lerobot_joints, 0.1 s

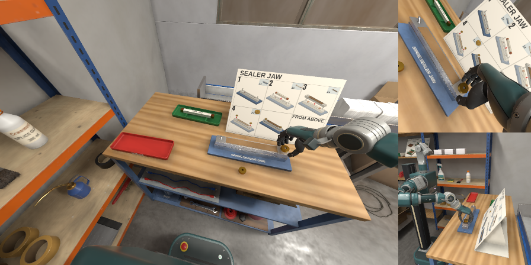R joints 111 78 -118 117 81 -46 16, 497 -257 83, 0 0 -100, 89 45 0, 40, tips 14 19 124, 21 74 126, 4 74 126, -13 74 122, -28 76 109. Torso joints 602. Base. Camera 129 12 522, 65 14 -75, 21 -98 0
{"j1.pos": 110.9, "j2.pos": 77.6, "j3.pos": -117.6, "j4.pos": 116.8, "j5.pos": 81.1, "j6.pos": -45.9, "j7.pos": 15.9, "grip.pos": 41, "thumb_x.pos": 14.5, "thumb_y.pos": 19.4, "thumb_z.pos": 124.4, "index_x.pos": 21.0, "index_y.pos": 74.2, "index_z.pos": 125.7, "middle_x.pos": 3.6, "middle_y.pos": 74.2, "middle_z.pos": 125.7, "ring_x.pos": -12.7, "ring_y.pos": 74.1, "ring_z.pos": 121.8, "little_x.pos": -27.6, "little_y.pos": 76.0, "little_z.pos": 108.9, "t1.pos": 602.5, "forward.pos": 0.0, "left.pos": 0.0, "turn_left.pos": 0.0}

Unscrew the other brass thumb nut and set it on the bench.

{"j1.pos": 109.9, "j2.pos": 75.9, "j3.pos": -116.5, "j4.pos": 122.4, "j5.pos": 62.3, "j6.pos": -54.4, "j7.pos": 50.1, "grip.pos": 42, "thumb_x.pos": 14.6, "thumb_y.pos": 19.1, "thumb_z.pos": 124.4, "index_x.pos": 20.9, "index_y.pos": 74.4, "index_z.pos": 125.7, "middle_x.pos": 3.6, "middle_y.pos": 74.2, "middle_z.pos": 125.7, "ring_x.pos": -12.7, "ring_y.pos": 73.9, "ring_z.pos": 121.7, "little_x.pos": -27.5, "little_y.pos": 75.4, "little_z.pos": 108.8, "t1.pos": 602.5, "forward.pos": 0.0, "left.pos": 0.0, "turn_left.pos": 0.0}
